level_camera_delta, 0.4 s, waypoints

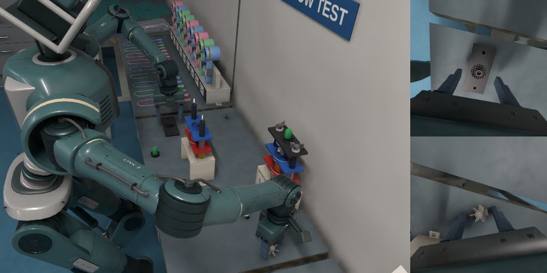R 199 777 589, 0 100 0, -71 0 -71, 58. L -120 745 1165, -1 100 5, 97 0 24, 74. Base. Camera 790, 2 58 81, 100 -3 0

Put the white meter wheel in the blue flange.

R500501500500499500476 L499499499 B500500500
